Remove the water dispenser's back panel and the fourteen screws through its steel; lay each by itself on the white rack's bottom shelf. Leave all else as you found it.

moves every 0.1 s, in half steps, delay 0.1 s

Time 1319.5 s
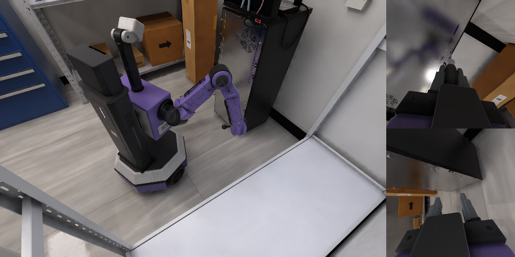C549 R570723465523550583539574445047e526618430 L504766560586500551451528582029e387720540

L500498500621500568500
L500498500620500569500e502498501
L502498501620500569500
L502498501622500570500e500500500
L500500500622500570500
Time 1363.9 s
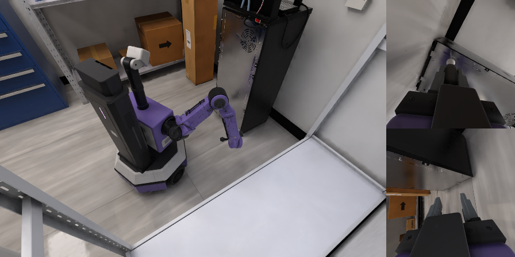C549 R570755465523550583539574445047e526649429 L505799561586505551494402520029e385755536

L502498501621506572500
L500498500622506570500e500500500
L500500500622508570500
L500500500620508569500
L500500500620506569500e503498502
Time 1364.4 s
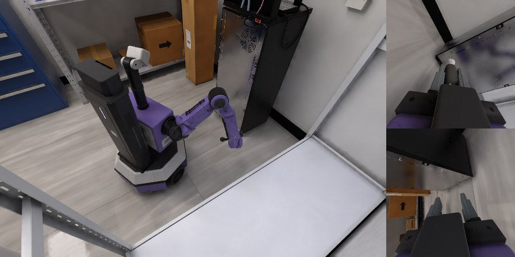C549 R570755465523550583539574445047e526649429 L505799561586505551538427443029e385755537

L500500500620506569500
L500498500620506569500e500500500
L500498500622506570500
L500498500621508572500e502498501
L502498501622508570500
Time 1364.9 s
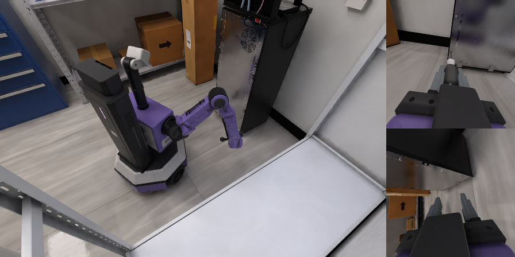C549 R570755465523550583539574445047e526649429 L505799561586505551550514415029e385754537

L502500501617506567500
L503500502596506555500e506498502
L508498503568504539500
L505498504540502524500
hold
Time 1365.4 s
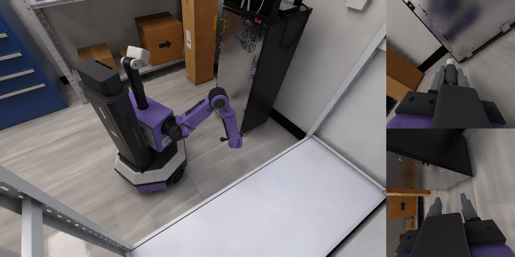C549 R570755465523550583539574445047e527649429 L505799561586505551528580446029e386753538

hold
hold
hold
hold
L505498504460498476500
L506498505421496453500e502502497
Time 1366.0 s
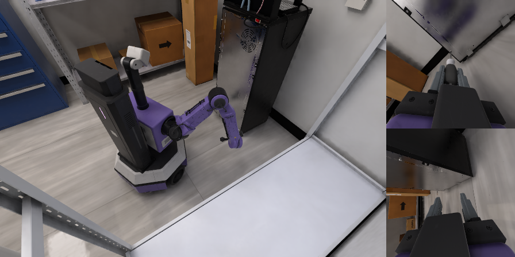C549 R570754465523550583539574445047e526649429 L505799561586505551525583451029e386753538

L506498505387494434500e501504496
L506498505373494426500e502504494
L506498505370494424500e501504496
L506498505368492423500e504502495
L508498503368492423500e504502495
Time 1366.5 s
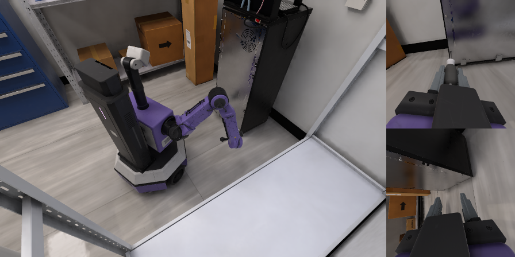C549 R570754465523550583539574445047e527649429 L505799561586505551549522416029e386754537

L506496505367492421500e502502497
L506498505367492421500e502502497
L506498505367492421500e502502497
L506498505367492421500e504502495
L506496505368492423500e504502495
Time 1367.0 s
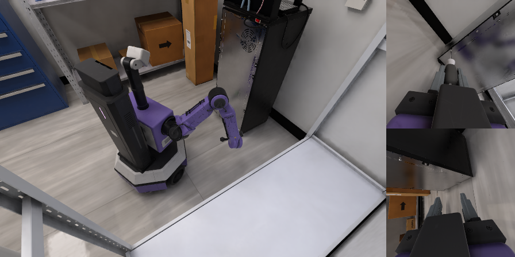C549 R570755465523550583539574445047e526649429 L505800561586505551538428442029e385755537

L506496505368492423500e502502497
L506496505368492423500e502502497
L506498505367492421500e502502497
L506498505367492421500e505502496
L506498505367492421500e505502496
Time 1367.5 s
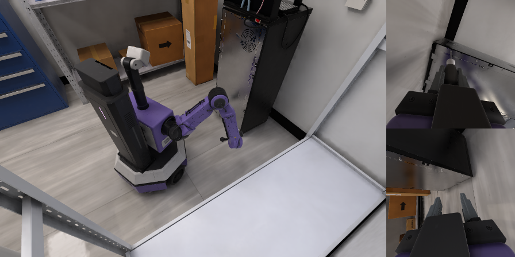C549 R570755465523550583539574445047e526649429 L505799561586505551491404525029e385755536

L506498505367492424500e505500496
L506498505367492424500e505500496
L506498505367492424500e505500496
L506498505367492421500e505502496
L506498505367492421500e504502498
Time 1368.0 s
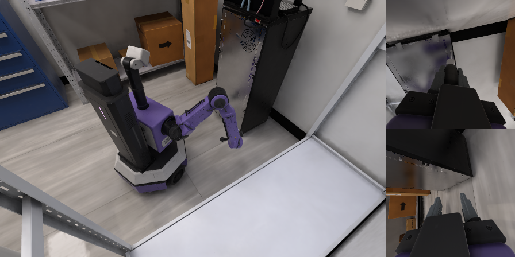C549 R570754465523550583539574445047e527649429 L505799561586504551452472583029e385756535

L506498505366492423500e504502498
L506498505375494427500e502502497
L502498501415496451500e500500497
L498498499460498476500
L497498498502500501500
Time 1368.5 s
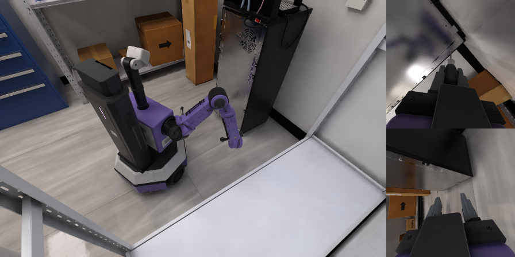C549 R570754465523550583539574445047e526649429 L505799561586504551458563565029e384756535

L498500499528502515500
L498500499561504534500
L500500500587506550500e499500502
L500498500608506563500
L500498500617506567500
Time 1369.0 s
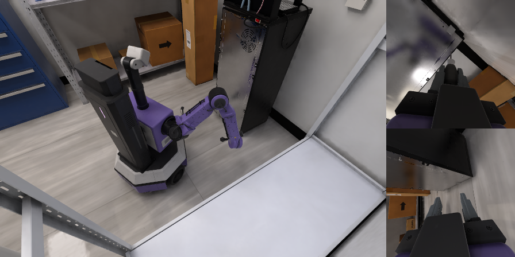C549 R570755465523550583539574445047e527649429 L505799561586504551452541577029e384756535

L500498500620508569500e499500502
L502500501620508569500
L500500500620508569500
L500500500620506569500e502500501
L500498500620506569500
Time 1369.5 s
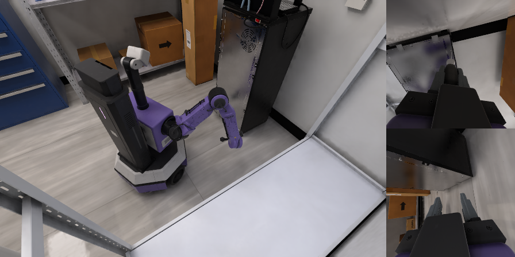C549 R570754465523550583539574445047e527649429 L504799561586504551458451576029e384756536

L500498500620506569500e500500500
L500498500620506569500
L500500500620506569500e500498500
L500500500622506570500
L500500500622506570500e502500501
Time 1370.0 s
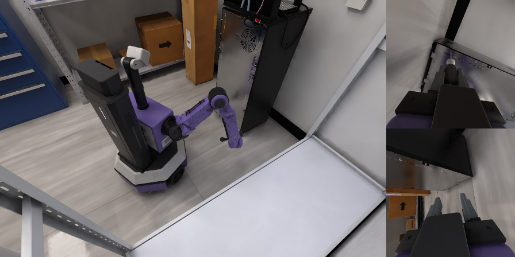C549 R570754465523550583539574445047e527649429 L504799561586505550499401512029e384755536

L502498501622506570500
L502498501620506569500e500498503
L500498500619506571500
L500498500620506569500e500498500
L500500500620506569500
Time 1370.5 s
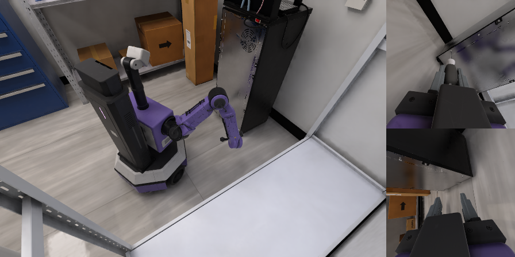C549 R570755465523550583539574445047e526649429 L505799561586505551541434437029e385755537

L500500500622506570500e502498501
L500498500622506570500
L500498500622506570500e500498503
L500498500620506569500
L502498501616506569500e502498501
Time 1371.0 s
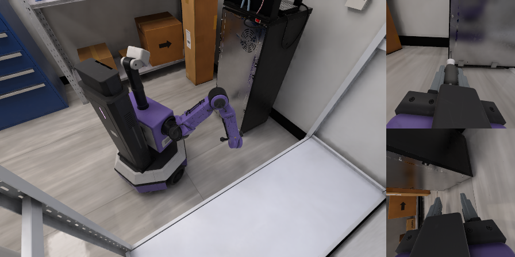C549 R570755465523550583539574445047e526649429 L504799561586505551549524416029e385754537

L503498502595506556500
L506500505570504540500
L505500504541502522500
hold
hold
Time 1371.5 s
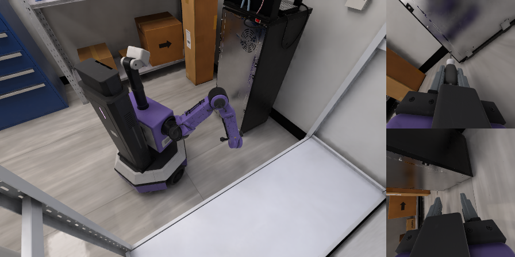C549 R570754465523550583539574445047e526649429 L505799561586505552527581448029e386754538

hold
hold
hold
L505498504460498476500
L506498505421496453500e501502496
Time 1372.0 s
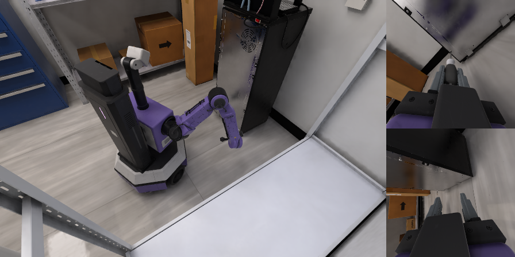C549 R570755465523550583539574445047e526649430 L505799561586505552525583450029e386754538

L506498505387494434500e500504493
L506498505375494427500e500504493
L506498505370492424500e502504494
L506498505368492423500e504504495
L506498505367492421500e502504497
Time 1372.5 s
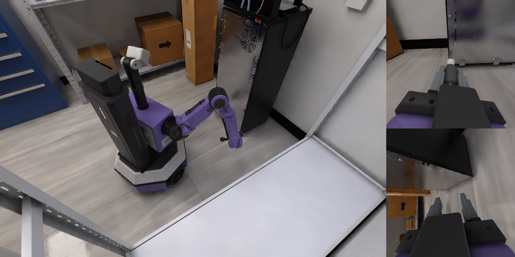C549 R570755465523550583539574445047e527649429 L505799561586505551550512414029e385754537

L506498505367492421500e502502497
L506498505367492421500e502502497
L506498505368492423500e504502495
L506496505368492423500e504502495
L506496505368492423500e504502495
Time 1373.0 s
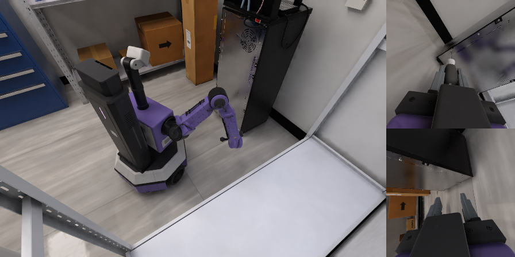C549 R570754465523550583539574445047e526649429 L505800561586505551535421449029e385755536

L506496505367492421500e502502497
L506498505367492421500e502502497
L506498505367492421500e505502496
L506498505368492423500e505500496
L506498505368492423500e505500496
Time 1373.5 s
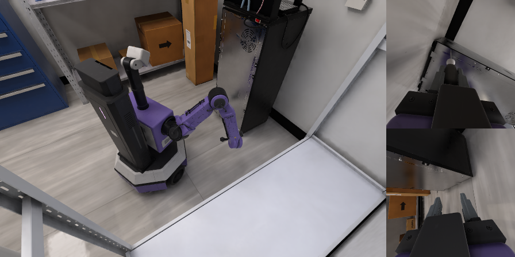C549 R570754465523550583539574445047e526649429 L505799561586505551485407533029e384756536

L506498505368492423500e505502496
L506498505367492421500e504502495
L506498505366492423500e502502497
L506498505366494423500e504500498
L506498505368492423500e504500498
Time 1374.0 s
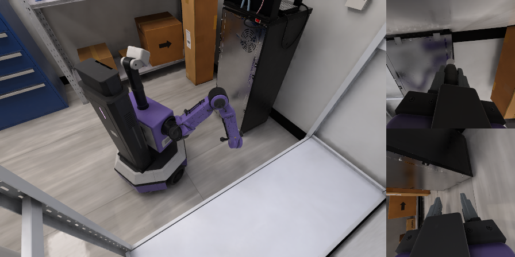C549 R570754465523550583539574445047e526649429 L505799561586504551450483585029e384756535

L506498505368492423500e505500496
L505498504375492427500e504502498
L502498501413496450500
L497498500460498476500
L498498499502500501500
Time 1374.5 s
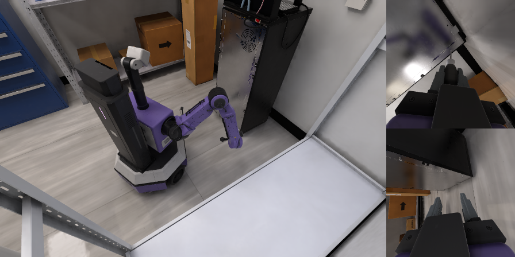C549 R570755465523550583539574445047e526649429 L505799561586504551459566563029e384756535

L498498499530502517500
L498500499561504534500e498500499
L498500499587506550500
L500500500606506562500e498500499
L500498500615506566500
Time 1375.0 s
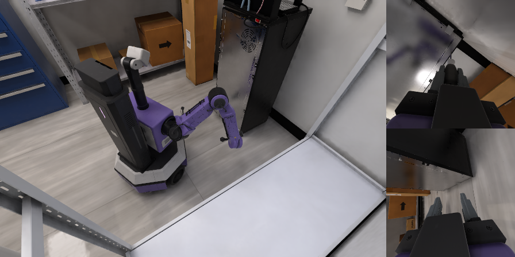C549 R570754465523550583539574445047e526649429 L504799561586504551451534580029e384756535

L500498500620508569500e500498500
L502498501620508569500
L500498500620506569500
L500500500620506569500e502500501
L500500500622506570500
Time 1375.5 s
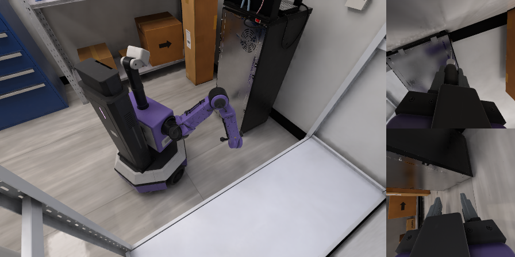C549 R570755465523550583539574445047e527649429 L504799560586504551460444572029e384756535

L500500500622506570500e499502502
L500500500620506569500
L500498500620506569500e499500502
L500498500620506569500
L502498501622506570500e500498500
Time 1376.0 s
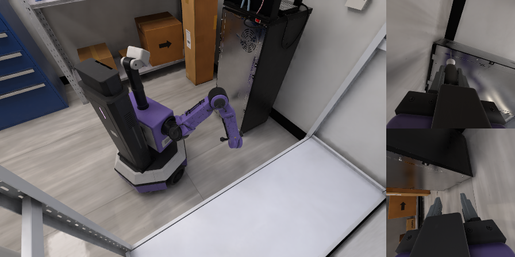C549 R570755465523550583539574445047e526649429 L504799560586505551504400504029e384755536

L502498501622506570500
L502498501622506570500e502498501
L500498500620506569500
L500498500620506569500e502498501
L500500500620506569500
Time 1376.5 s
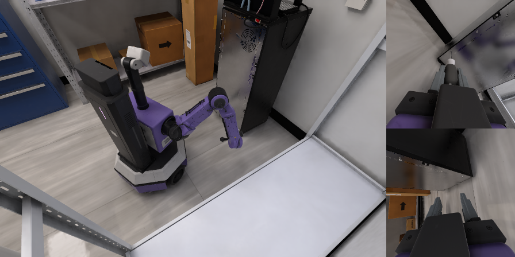C549 R570755465523550583539574445047e526649429 L504799561586505551544442432029e384755537

L500500500620506569500e502498501
L500498500620506569500
L500498500622506570500e502498501
L500498500622506570500
L502498501617506567500e503498500
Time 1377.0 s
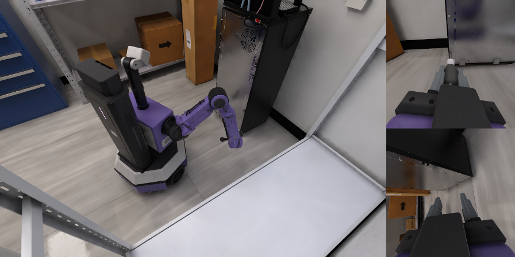C549 R570755465523550583539574445047e526649429 L504799561586505551547533418029e385754537

L503498502595506556500
L506498505570504540500
L505500504541502522500
hold
hold
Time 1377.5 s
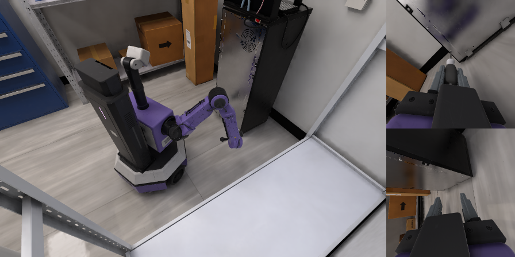C549 R570755465523550583539574445047e527649429 L505799561586505552526582449029e386754538

L503498502502500501500
hold
hold
hold
L505498504460498476500
L506498505421496453500e502502497
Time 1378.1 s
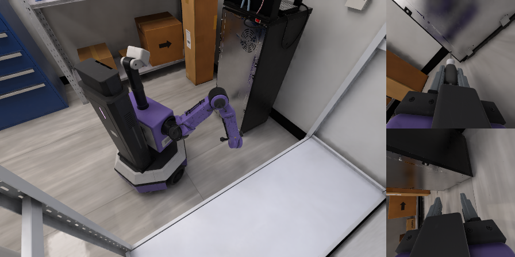C549 R570755465523550583539574445047e527649429 L505799561586505552525583451029e386754538

L506498505387494434500e501504496
L506498505375494427500e499506494
L506498505370494424500e501504496
L506498505368492423500e501502496
L506498505367492421500e504502495
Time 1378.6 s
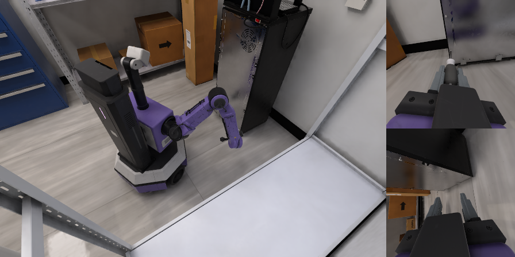C549 R570755465523550583539574445047e526649429 L505799561586505551549522416029e385755537

L506498505367492421500e504502495
L506498505367492421500e502502497
L506496505368492423500e502502497
L506496505368492423500e502502497
L506496505368492423500e502502497
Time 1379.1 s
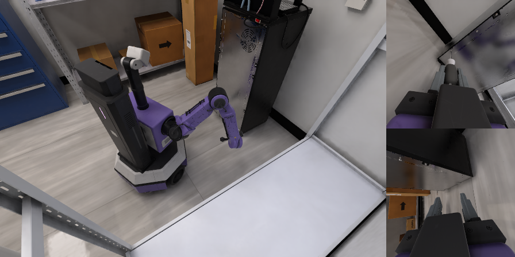C549 R570755465523550583539574445047e526649429 L505800561586505551538428442029e385755536

L506498505367492421500e505502496
L506498505367492421500e505500496
L506498505367492421500e505500496
L506498505368492423500e505502496
L506498505368492423500e505502496
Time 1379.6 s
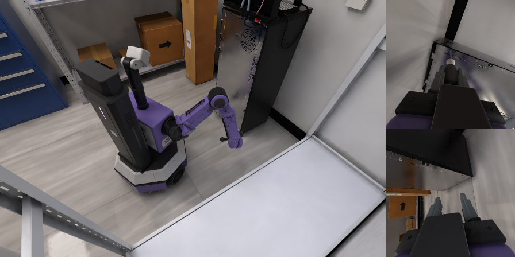C549 R570754465523550583539574445047e526649429 L505799561586505551491404525029e384756536

L506498505368492423500e505502496
L506498505367492421500e505500496
L506498505367492421500e504500498
L505498506367494421500e504500498
L506498505368494423500e502500497
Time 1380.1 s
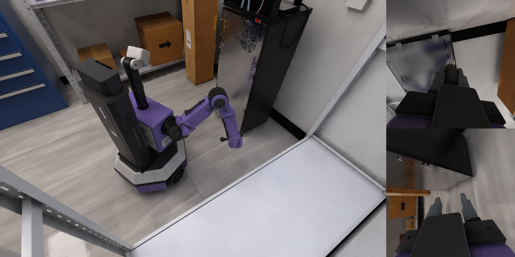C549 R570754465523550583539574445047e526649429 L505799560586504551452473583029e384756535

L506498505368494423500e502500497
L505498504375494427500e504502498
L502498501413496450500
L498498499460498476500
L498498499502500501500
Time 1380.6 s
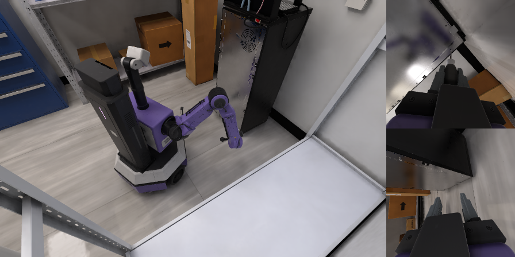C549 R570755465523550583539574445047e526649429 L504799561586504551458563566029e384756535

L498498499530502517500
L498498499560504536500e497498500
L498498499587506550500
L500500500606506562500e498500499
L500500500615508566500
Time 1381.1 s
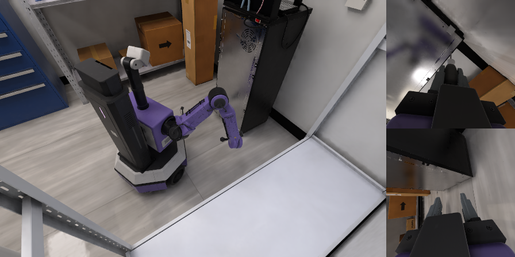C549 R570754465523550583539574445047e527649429 L504799560586505551452541577029e384756535

L500500500620508569500
L502498501620508569500e500498503
L501498498620506569500
L501500498620506569500
L500500500622506570500e500500500
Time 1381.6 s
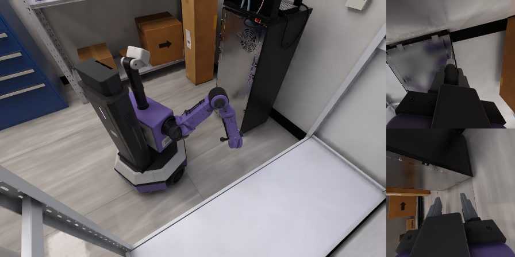C549 R570754465523550583539574445047e527649429 L504799560586504550458452577029e383756535

L500500500622508570500
L500500500622508570500
L500498500620506569500e499500502
L500498500620506569500
L500498500620506569500e498500499
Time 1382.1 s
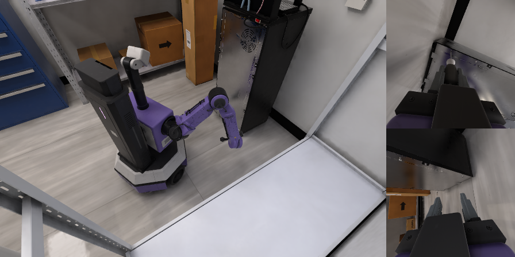C549 R570755465523550583539574445047e527649429 L504799560586505550499401511029e384755536

L500498500620506569500
L500500500620506569500e502498501
L502500501620506569500
L502500501622506570500e503500500
L500498500622506570500
